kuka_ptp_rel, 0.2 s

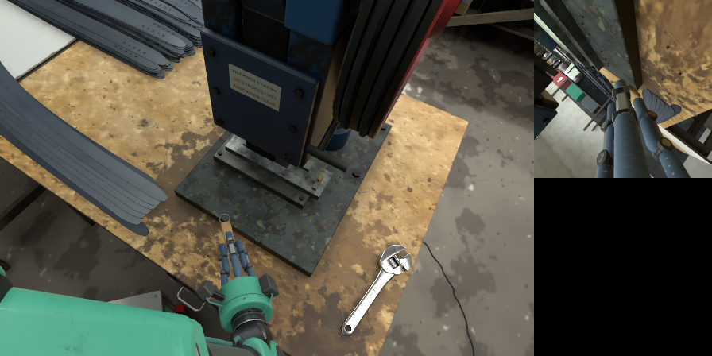R joints 11 18 59 87 71 69 -73, 560 160 110, -2 91 -42, 1 -42 -91, 28. Torso joints 164. Camera 555 -105 858, 15 49 -86, 97 -23 4

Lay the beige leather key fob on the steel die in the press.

PTP_REL {A1 -2.16, A2 -3.66, A3 2.56, A4 3.37, A5 11.22, A6 -2.94, A7 -2.00}
GRIP(21.8)
